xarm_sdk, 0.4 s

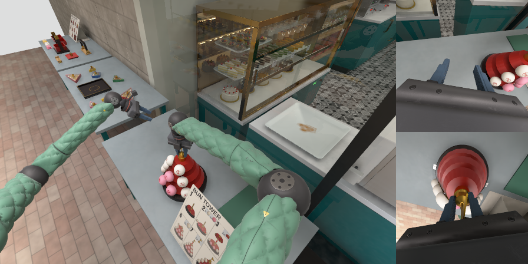R 805 157 247, 0 0 -100, 22 -98 0, 29. L 914 460 287, 54 -54 -64, -71 -71 0, 56. Base. Camera 313 -254 998, 61 39 -69, 53 -85 -1
right.set_servo_cartesian([805.4, 156.6, 246.8, -179.9, -0.1, 12.5])
right.set_gripper_position(222)
left.set_servo_cartesian([914.4, 460.3, 286.9, 179.6, -50.3, -44.6])
left.set_gripper_position(432)
base.move(0.0, 0.0, 0.0)

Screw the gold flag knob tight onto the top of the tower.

right.set_servo_cartesian([803.7, 157.1, 247.1, -180.1, 0.3, -35.0])
right.set_gripper_position(2)
left.set_servo_cartesian([914.2, 460.3, 287.1, 179.7, -50.3, -44.6])
base.move(0.0, 0.1, 0.0)
